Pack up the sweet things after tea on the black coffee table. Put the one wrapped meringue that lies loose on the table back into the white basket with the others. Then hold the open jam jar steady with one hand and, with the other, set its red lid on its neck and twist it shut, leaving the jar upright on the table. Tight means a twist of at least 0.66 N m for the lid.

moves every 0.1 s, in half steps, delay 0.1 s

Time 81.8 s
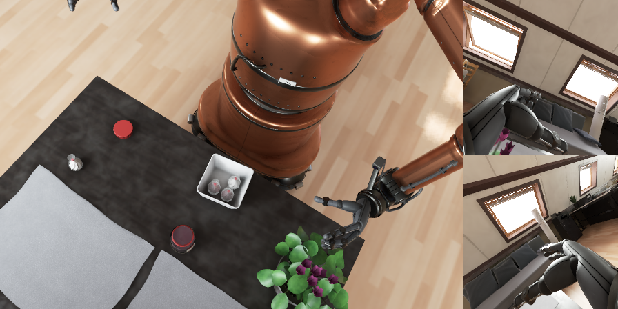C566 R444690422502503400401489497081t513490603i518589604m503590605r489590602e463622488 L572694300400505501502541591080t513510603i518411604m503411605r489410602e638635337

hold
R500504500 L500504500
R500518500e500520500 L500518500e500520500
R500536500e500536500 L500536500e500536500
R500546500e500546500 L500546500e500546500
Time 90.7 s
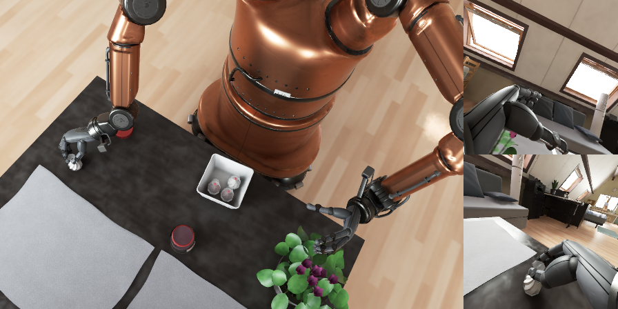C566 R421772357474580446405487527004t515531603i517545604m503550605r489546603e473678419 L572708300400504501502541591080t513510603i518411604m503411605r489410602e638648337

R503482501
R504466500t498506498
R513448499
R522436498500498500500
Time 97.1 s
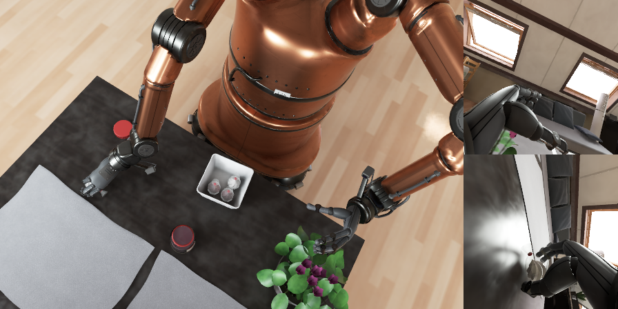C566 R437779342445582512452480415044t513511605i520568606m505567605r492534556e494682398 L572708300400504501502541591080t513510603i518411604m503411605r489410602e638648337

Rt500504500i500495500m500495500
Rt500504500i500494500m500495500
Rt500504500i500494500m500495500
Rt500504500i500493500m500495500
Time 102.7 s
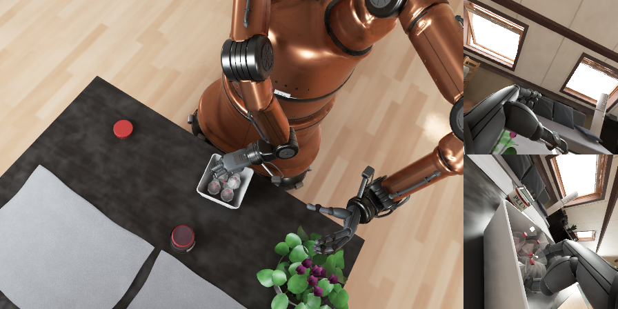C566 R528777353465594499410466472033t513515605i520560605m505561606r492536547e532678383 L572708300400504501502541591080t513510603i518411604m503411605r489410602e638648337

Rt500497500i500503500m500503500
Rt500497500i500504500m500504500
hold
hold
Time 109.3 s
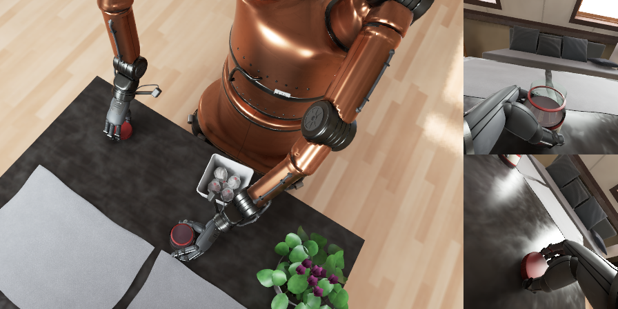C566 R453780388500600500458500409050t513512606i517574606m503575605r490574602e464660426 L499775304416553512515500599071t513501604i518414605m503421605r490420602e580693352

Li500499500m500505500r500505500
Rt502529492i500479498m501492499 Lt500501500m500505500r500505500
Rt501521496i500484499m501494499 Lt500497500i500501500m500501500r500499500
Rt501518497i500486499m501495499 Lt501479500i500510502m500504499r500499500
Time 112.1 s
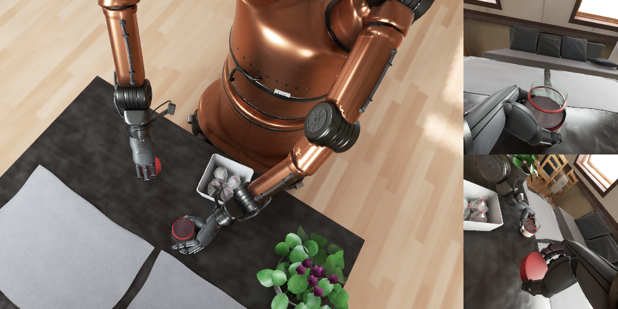C566 R480752342501600501521501402050t513509605i518571605m503571605r489564602e469649415 L499775307416553512514500599062t512498604i518420607m504427605r489424602e581691351

R548498415498472501500t500516498i499489499m500496499 Lr500507500
R548500415498472501500t500514499i499490500
R549504417498472501500t500518498i499489499 Li500518501r500499500
R546506423500476500500t501528495i499484498m500493499r500497499 Lr500497500
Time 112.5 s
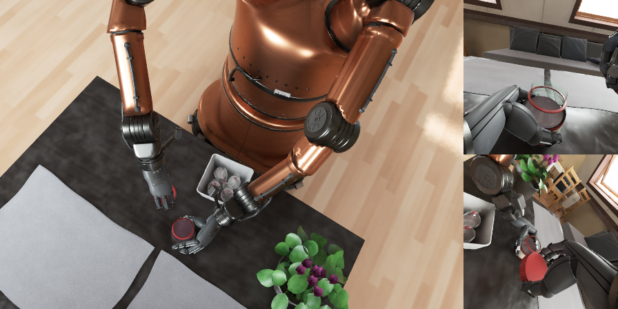C566 R491752324500600500542500409051t513507605i518571606m503571605r490564602e476667409 L499775307416553512514500599062t512498604i518420607m504427605r489426602e581691351

R539510435500486500500t503540489i499477496m501490499r500495499 Lr500499500
R532510449498494501500t503544485i499474495m501488498 Lr500505500
R523508462t503543486
R513506475t502540488i499475495 Lr500503500
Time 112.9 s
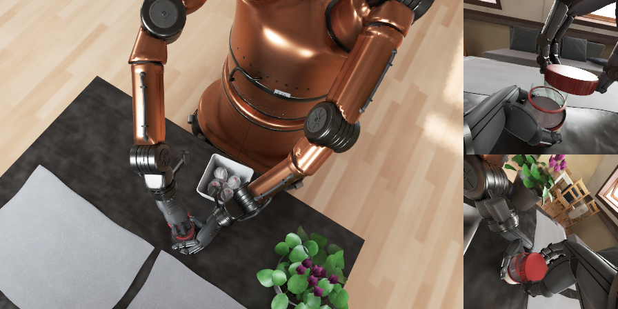C566 R500754310500600500551500414049t513509605i517571605m504571605r489563602e489675399 L499775307416553512514500599062t512498604i518420607m504427605r489426602e581691351

Rt502536490i500477496m500489498 Lr500499500
Rt501530493i500481497m500491498r501497499
Rt500523496i499485498m500494499r501498500
Rt500517498i499488499m501495500 Lm500512498r501504500
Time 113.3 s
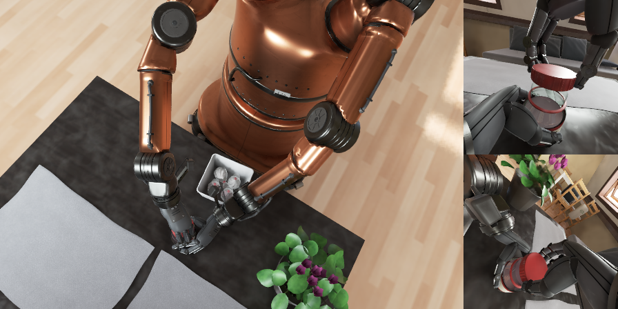C566 R501755309500600500551500414050t513509605i518571605m503571605r489563602e491676398 L499775307416553512514500599062t512498604i518420607m504427605r489425602e581691351

R500500500t500512499i499491500m501497500r500499500
R501504502
R503506501t500521497i499488499m500496499 Li499517501r500499500
R501506502t501533493i499482498m500492499r501497499
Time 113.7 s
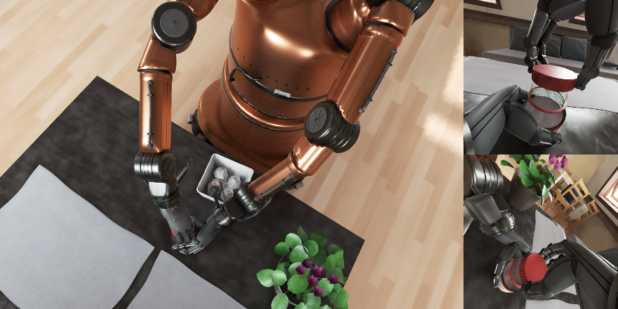C566 R501755309500600500551500414051t513507605i518571606m504571605r489564602e492676398 L499775307416553512514500599062t512498604i518420607m504427605r490426602e581691351

R501506502t504546484i499473494m500487497r501494499 Lr500501500
R501508502t505548482i499471493m501486497 Lt504452488r500504500
R503508501t504546483i499472494
R501508502t503542486i500473494m501488497 Lr500501500
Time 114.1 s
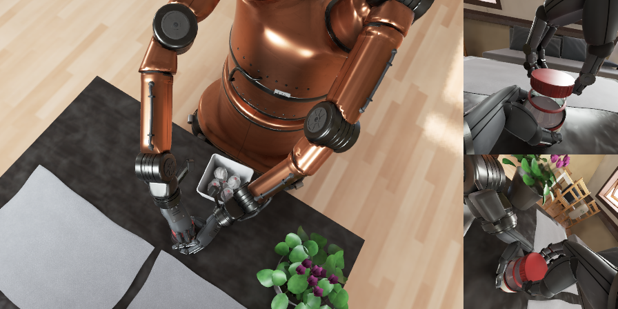C566 R501757309500600500551500414049t513509605i517571606m503571605r490563602e493678397 L499775307416553512514500599062t512498604i517420607m504427605r490425602e581691351

R500508500t502536490i500477496m501489498r500496499
R500510500t501529494i500481498m500492499r500497499
R500510500t500521497i499486498m500495499r500498500
R498510501t500515498i499489499m500496499r501499500
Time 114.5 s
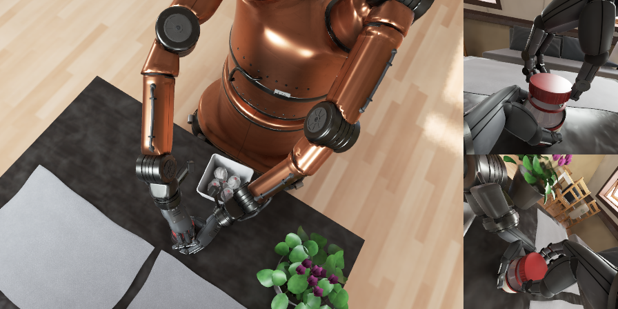C566 R501759309500600500551500414050t513509605i518571606m504571605r489563602e494679397 L499775307416553512514500599062t512498604i517420607m504427605r489425602e581691351

R501508502t500512499i499491499m500497500
Rt500513499
Rt501523497i499486499m500494500
R498504501503500501500t502536491i499479497m501491498r500496499
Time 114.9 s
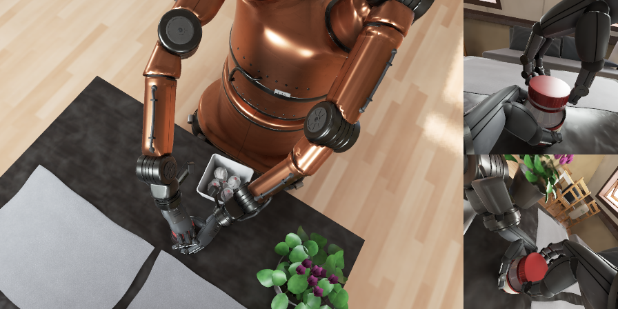C566 R501760309500600500551500414051t513508605i518571605m503571605r490563602e495680397 L499775308416553513515500599062t513498604i517420607m504427605r489425602e581691351

Rt504547483i499472494m501487497r500494499
R500500500500500500500 L500500500500500500500
R501498502t504545484 Lt503452488i501516501
Rt504544484r501496499
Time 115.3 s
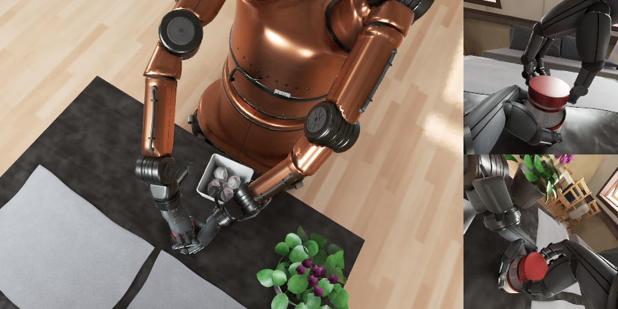C566 R501760309500600500551500414049t513509605i518571605m504571605r489562602e495680397 L499775308416553513515499599062t513498604i517420607m504427605r489425602e581691351

hold
R500500500
hold
R500500500501504502500t503541486i499474495m500488498
R500500500501526502500t503542486i499473495r501495499
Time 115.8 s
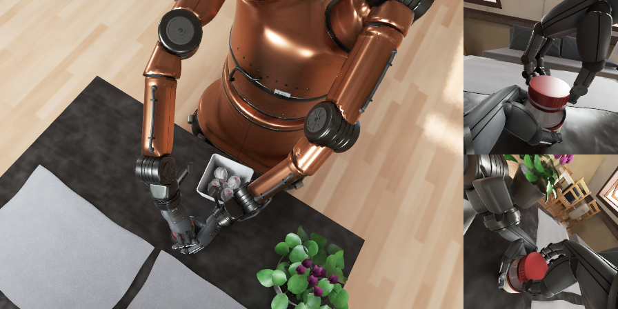C566 R501760309500600500550500414049t513510605i518571605m504571605r490563602e495680397 L499775308416553513515499599062t513498604i518420607m504427605r489425602e581691351

R503500501500546500500t504546483i499471494m500486498r501494499
R502502503500546500500t505547481i499470493m501486497
R504502502502540499500t505547482
R504504502502538499500 L500500500
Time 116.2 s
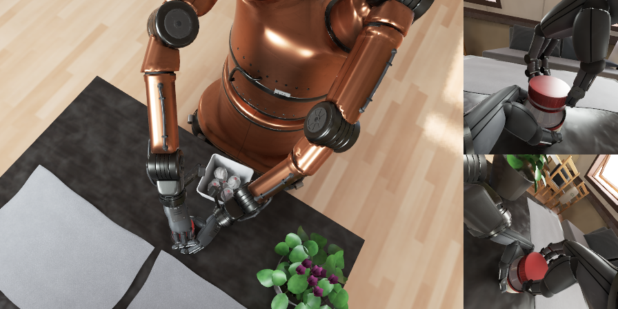C566 R501760309499600500523500403049t512510605i518571605m504571605r490563602e492668394 L500775308416553513515499599062t513498604i518420607m504427605r489425602e581691351

R505506504502538499500
R503506505503538498500
R500506504503542498500
R500506504503548501500
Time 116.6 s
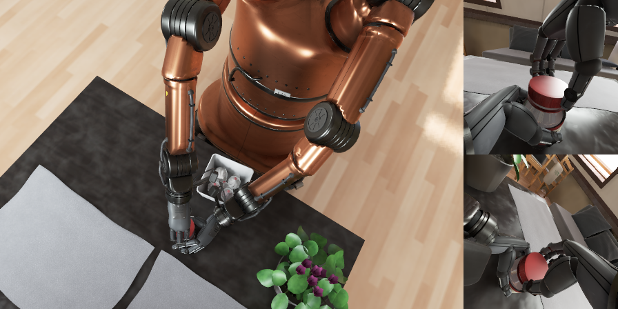C566 R501760309501600500494500400049t512510605i519571605m504571605r490563602e509656384 L500775308416553513515499599062t513498604i518420607m504427605r490425602e581691351

R499506503504554502500
R499504503503558501500
R499504503503572501500 L500502500
R498504501502588503500e604548500 Lt502451488r500502500
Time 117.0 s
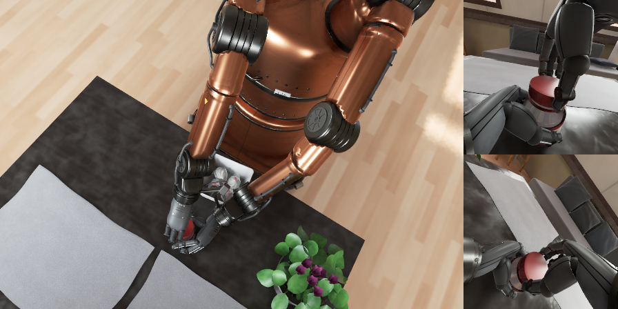C566 R501760309501600500454500411049t513510605i519571605m504571605r490562602e533657379 L499775308416553513515499599062t513498604i518420607m504427605r490425602e581691351

R500504500501586502500t505546482r500496499
R500502500501576502500
R500502500501560502500 L502504499
R500502500501546502500t504541487i498475495m500488498r500497499
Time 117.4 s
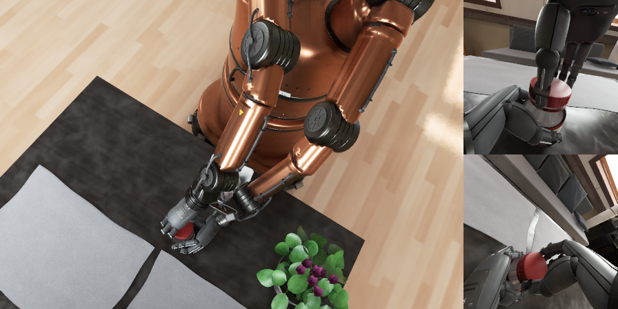C566 R501760309501600500412501453049t513509605i519571605m504570605r490562602e542668381 L499775308416553513515499599062t513498604i518420607m504427605r489425602e580691351

R498502501500528500500t501518497i499489499m500495499r500499500
Rt500499500i500501500m500501500r500501500
R499502503t500498500i501503500m500503500r500503500 L503504501
Rt500497500i500505500m500505500r500505500
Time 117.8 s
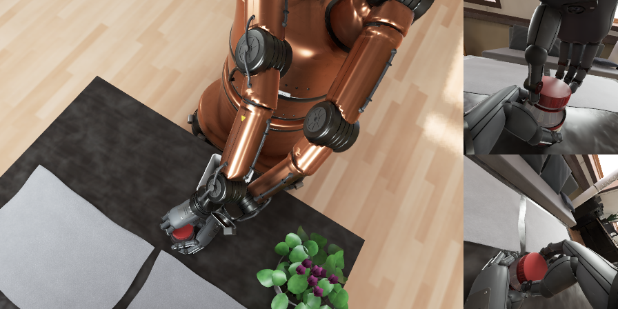C566 R501760308501600499405501468053t513506605i519571605m504571605r490563602e540672381 L499775308416553513515499599062t513498604i518420607m504427605r489425602e580692351

Rt500488499i500513500m500513501r500516500
Rt499490499i499508500m500508500
Rt499495499i499502500m500502500
Rt499500500
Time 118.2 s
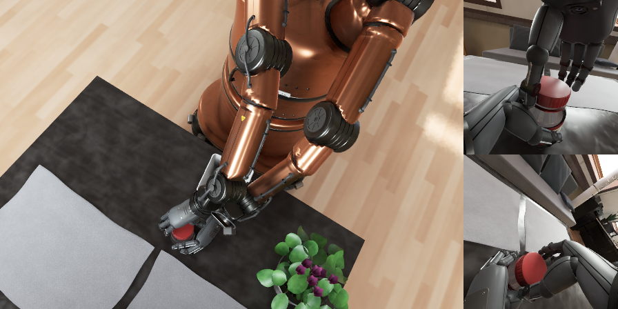C566 R501760309501600500405501468071t513497604i518582606m504581605r490577602e540672381 L499775307416553513514499599062t513498604i518420607m504427605r489425602e581692351

Rt499501500m499498500
Rt499501500 Lt501451488m499512499r501501500
Rt499501500
L501504502
R500500500500484500500
R500500500500462500500t499501500
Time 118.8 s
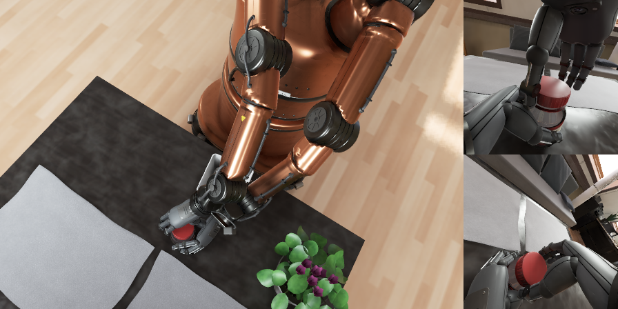C566 R502760309501600500406501466067t513499604i518579606m503579605r490579602e541671381 L499775307416553513514499599062t513498604i518420607m503427606r490425602e581692351

R500500500500440500500
R501502502500422500500t500501500
R502502503502412499500t501500500
R504502502502412499500
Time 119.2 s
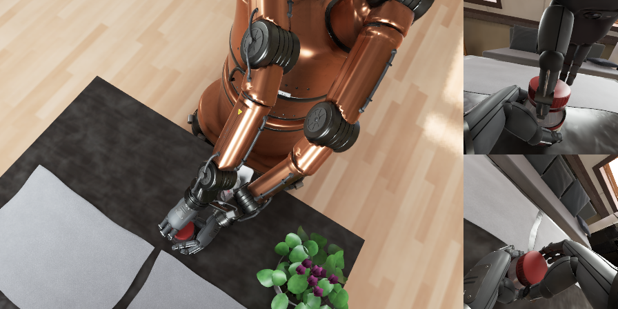C566 R501761309500600501433501425066t512500604i518579606m503579605r490579602e536660379 L499775307416553513514499599062t513498604i518420607m503427606r490425602e581692351

R502500499499426498500
R502500499499442498500
R502500499499452498500
R502500499499454498500
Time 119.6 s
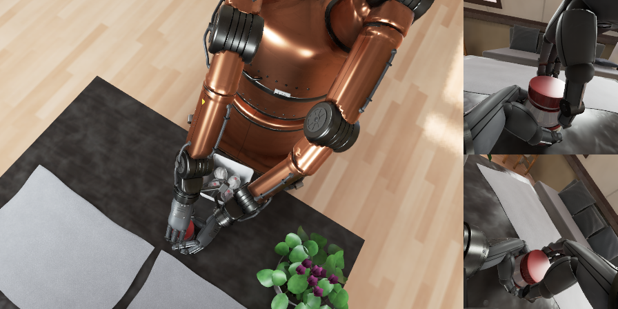C566 R502761309500600501480501402066t513500604i518579606m503579605r490579602e515656382 L499775307416553513514499599062t513498604i518420607m503427606r490425602e581692351

R499500498499458498500
R496496498499462498500
R493494497500464500500 Lm500513498r500502500
R492496498498466501500e458564543
